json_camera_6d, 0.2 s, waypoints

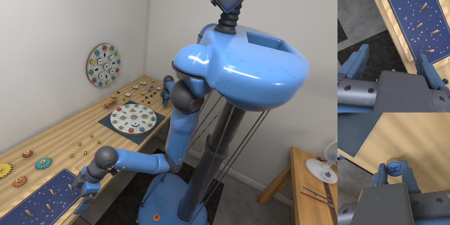R -33 -71 1435, -15 78 61, -38 -62 69, 29. L -343 320 645, -59 76 28, -45 -60 66, 94. Base. Camera 880, 15 -78 -61
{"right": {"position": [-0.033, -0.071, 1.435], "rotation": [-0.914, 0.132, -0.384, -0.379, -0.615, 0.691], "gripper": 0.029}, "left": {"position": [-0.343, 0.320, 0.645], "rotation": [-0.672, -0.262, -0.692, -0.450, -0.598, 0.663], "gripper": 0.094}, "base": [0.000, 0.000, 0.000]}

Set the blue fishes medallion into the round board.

{"right": {"position": [-0.076, -0.080, 1.401], "rotation": [-0.977, -0.022, -0.212, -0.152, -0.625, 0.766], "gripper": 0.016}, "left": {"position": [-0.344, 0.320, 0.645], "rotation": [-0.679, -0.261, -0.686, -0.443, -0.599, 0.667], "gripper": 0.094}, "base": [0.000, 0.000, 0.000]}
